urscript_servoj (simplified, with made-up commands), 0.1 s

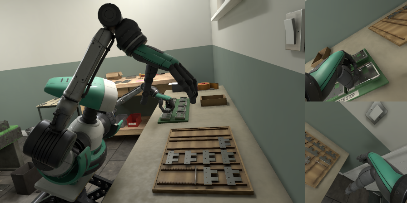R joints 161 49 -80 65 -91 109 -164, 554 -350 1174, -1 0 -100, 100 0 -1, 96, tips 15 -12 123, 21 106 124, 4 106 125, -13 107 122, -28 104 102. L joints 133 116 -82 126 100 -69 13, 453 412 890, 14 -19 -97, -99 3 -15, 0, tips 18 -38 106, 19 -53 108, 7 -44 64, -10 -43 58, -21 -41 52. Torso joints 61. Base. Camera 621 -866 1304, -19 95 -25, 98 17 -13
right: servoj([2.8026, 0.8552, -1.3982, 1.1268, -1.5943, 1.8983, -2.8625])
right: rq_move(0)
right: set_thumb([0.015, -0.012, 0.123])
right: set_index([0.021, 0.106, 0.124])
right: set_middle([0.004, 0.106, 0.125])
right: set_ring([-0.013, 0.107, 0.122])
right: set_little([-0.028, 0.104, 0.102])
left: servoj([2.3201, 2.0167, -1.4232, 2.1988, 1.7413, -1.2002, 0.2286])
left: rq_move(255)
left: set_thumb([0.018, -0.038, 0.106])
left: set_index([0.019, -0.053, 0.108])
left: set_middle([0.007, -0.044, 0.064])
left: set_ring([-0.010, -0.043, 0.058])
left: set_little([-0.021, -0.041, 0.052])
set_torso([0.061])
set_base([0.000, 0.000, 0.0000])

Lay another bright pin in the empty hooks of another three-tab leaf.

left: servoj([2.3140, 2.0406, -1.4336, 2.2175, 1.7373, -1.1846, 0.2242])
left: set_thumb([0.018, -0.041, 0.104])
left: set_index([0.020, -0.049, 0.106])
left: set_middle([0.007, -0.044, 0.065])
set_base([0.000, 0.000, -0.0003])
